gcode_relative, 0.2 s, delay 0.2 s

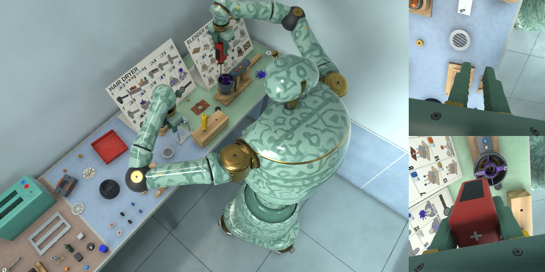R 550 -110 1122, 1 -1 -100, -99 -16 -1, 42. L 397 286 1048, 0 0 -100, -99 -16 0, 18. Base. Camera -185 541 2029, 41 -29 -86, -63 -77 -4

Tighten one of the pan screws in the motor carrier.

T1 G91 G1 X0.1 Y-0.3 Z5.9 A0.2 B0.1 C1.3 S31.4
